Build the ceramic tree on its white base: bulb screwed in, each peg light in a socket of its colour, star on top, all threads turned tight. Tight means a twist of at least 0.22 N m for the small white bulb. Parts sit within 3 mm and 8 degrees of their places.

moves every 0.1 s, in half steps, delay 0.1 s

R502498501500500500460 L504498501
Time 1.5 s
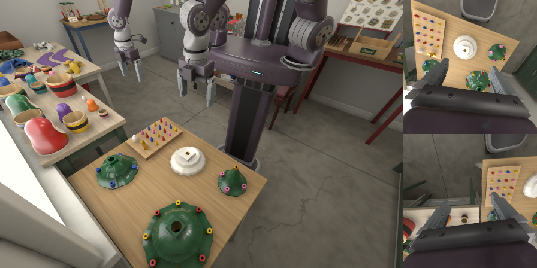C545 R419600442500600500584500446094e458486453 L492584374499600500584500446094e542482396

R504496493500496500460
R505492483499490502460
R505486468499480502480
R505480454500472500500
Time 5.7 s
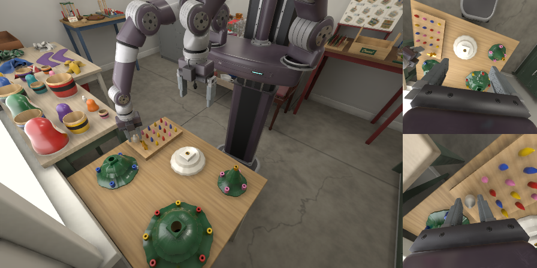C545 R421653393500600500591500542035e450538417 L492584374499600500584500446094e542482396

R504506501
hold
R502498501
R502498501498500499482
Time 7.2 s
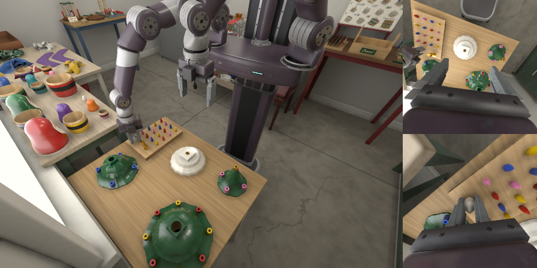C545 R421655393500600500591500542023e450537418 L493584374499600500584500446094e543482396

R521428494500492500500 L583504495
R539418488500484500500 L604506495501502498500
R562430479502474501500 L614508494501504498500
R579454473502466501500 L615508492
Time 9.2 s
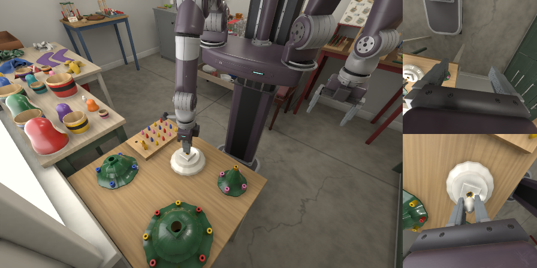C545 R484640369500600500518500598023e491519398 L604595365498600500578502437094e598472389

L588508497499502496500
L563506498
L532500499
L510498501
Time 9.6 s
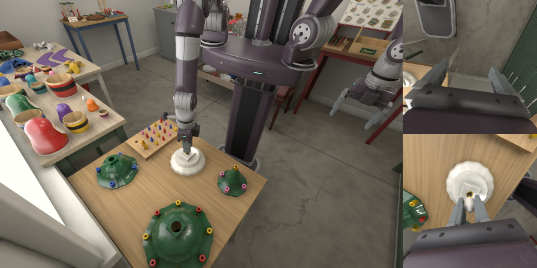C545 R484640369500600500518500598023e491519398 L624597364499600500577501436094e609475387

hold
hold
hold
hold
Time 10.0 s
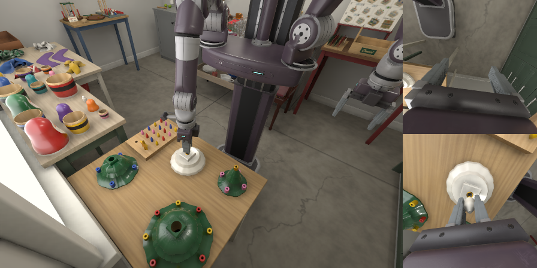C545 R484641369500600500518500598023e491519398 L624596364500600500577500436094e609475387

hold
R497498503 L499496504
hold
hold
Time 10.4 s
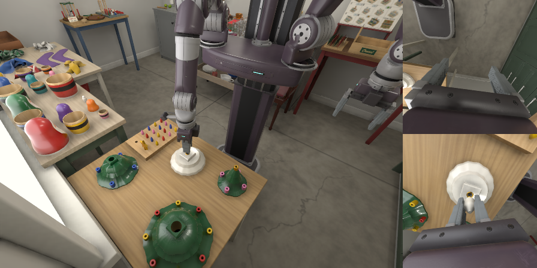C545 R483640369500600500518500598023e491519398 L624596364500600500577500436094e609475387

hold
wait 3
R499502502
R499506504
R499508504
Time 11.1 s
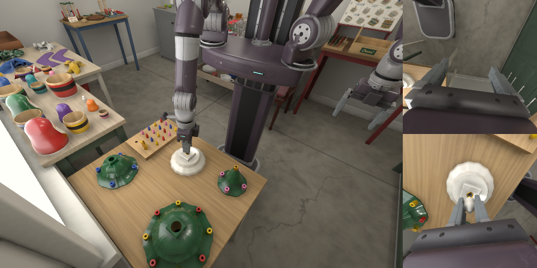C545 R483641369500600500518500598023e491520397 L624596364500600500577500436094e609475387

R499510504
R499510504
R499508504
R499506502
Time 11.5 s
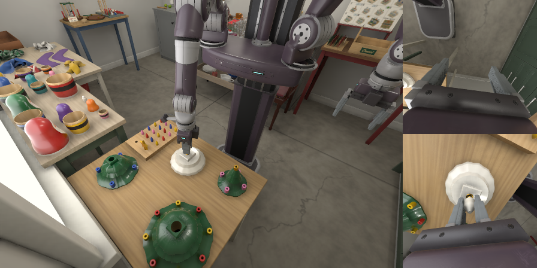C545 R483643370500600500518500598023e490522397 L624596364500600500577500436094e609475387

R499504502
R499502502
hold
hold
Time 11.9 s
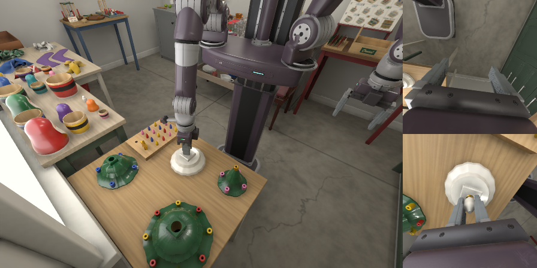C545 R483644370500600500518500598023e490523397 L624596364500600500577500436094e609475387

hold
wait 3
R499498502500506500500
R499498502500546500500
R499498502498588499500
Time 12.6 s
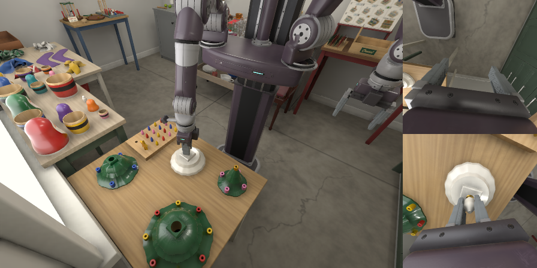C545 R483644370500600500531500595023e490523397 L624596364500600500577500436094e609475387

R499498502499606498500
R499498502501610498500
R499498504500612500500
R499498504500612500500
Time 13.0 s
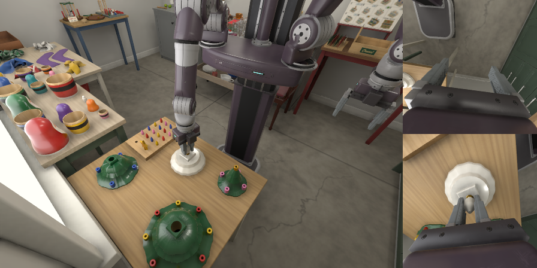C545 R483645370500600500590500543023e490523397 L624596364500600500577500436094e609475387

R501498504501610498500
R501498504498610499500
R501498504498612499500
R501498502501612498500
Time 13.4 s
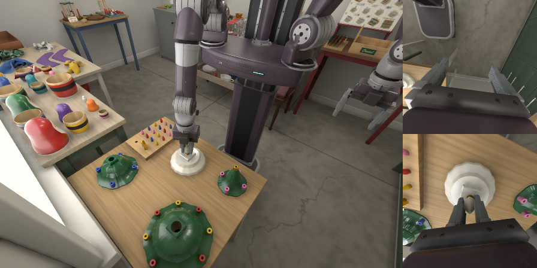C545 R483645370499600499592500462023e491523397 L624596364500600500577500436094e609475387

R501498502501610498500
R501498502499606498500
R501498502499580498500
R501498502498552499500
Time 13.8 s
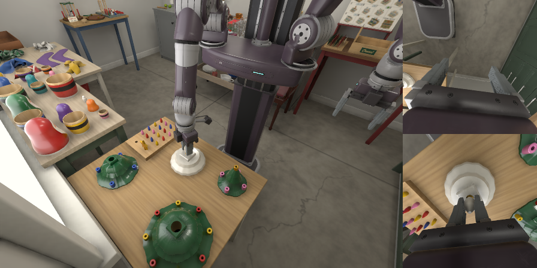C545 R483645370500600500543500410023e490523397 L624596364500600500577500436094e609475387

R501498502498540499500
R501498502498538499500
R501498502499536498500
R501498502499542498500
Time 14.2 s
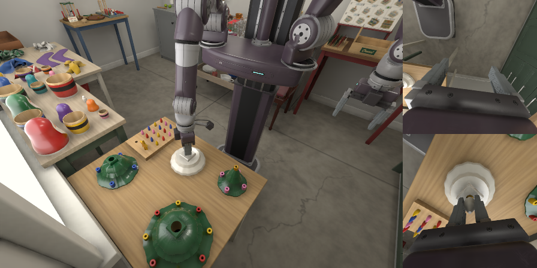C545 R483645370500600500516500401023e490523397 L624596364500600500577500436094e609475387

R501498502500568500500
R501498502500594500500
R501498502498608499500
R501498502498610499500
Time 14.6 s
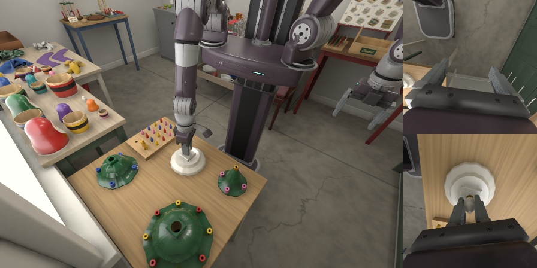C545 R483645370500600500454500411023e491523397 L624596364500600500577500436094e609475387

R501500502498610499500
R501500502498612499500
R501500502498612499500
R501500502498604499500
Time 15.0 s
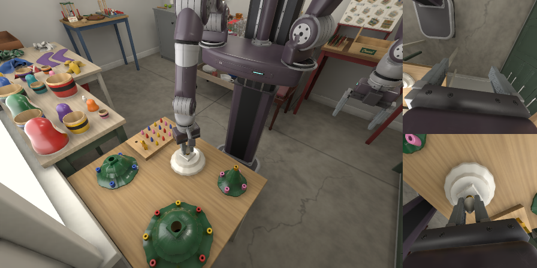C545 R483645370500600500403500474023e490523397 L624596364500600500577500436094e609475387

R499498502500564500500
R499498502500524500500
hold
hold
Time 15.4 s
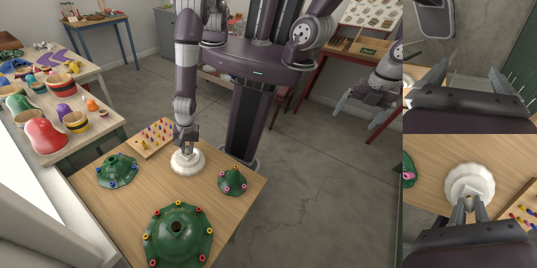C545 R483645370500600500400500504023e490523397 L624596364500600500577500436094e609475387

R499498502500500500513
hold
hold
hold
